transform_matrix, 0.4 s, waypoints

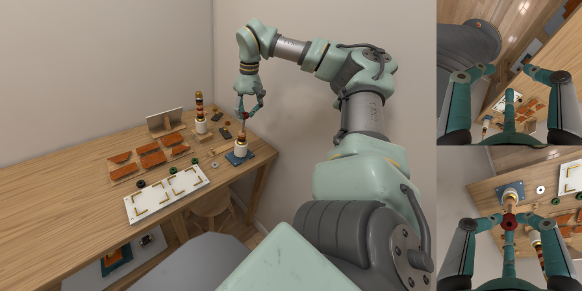R 449 -470 233, -1 -2 -100, 77 64 -3, 25, tips 0 -21 146, 18 10 146, -18 10 146. L 277 281 302, 0 0 -100, 50 87 0, 55, tips 0 36 146, 31 -18 146, -31 -17 146. Base. Head -39 42. Camera 90 -53 556, 58 -47 -67, -63 -78 0
right matrix: -0.643 0.766 -0.012 0.449 0.766 0.643 -0.025 -0.470 -0.011 -0.025 -1.000 0.233; gripper: 0.025; thumb: 0.000 -0.021 0.146; index: 0.018 0.010 0.146; middle: -0.018 0.010 0.146
left matrix: -0.867 0.497 -0.002 0.277 0.497 0.867 0.003 0.281 0.003 0.002 -1.000 0.302; gripper: 0.055; thumb: 0.000 0.036 0.146; index: 0.031 -0.018 0.146; middle: -0.031 -0.017 0.146
base: 0.000 0.000 0.000
head: -0.676 0.729

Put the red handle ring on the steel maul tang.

right matrix: -0.643 0.766 -0.013 0.447 0.766 0.643 -0.025 -0.470 -0.011 -0.025 -1.000 0.181; gripper: 0.010; thumb: 0.000 -0.009 0.140; index: 0.003 0.000 0.138; middle: -0.002 0.001 0.137
left matrix: -0.867 0.497 -0.001 0.278 0.497 0.867 0.004 0.281 0.003 0.003 -1.000 0.302
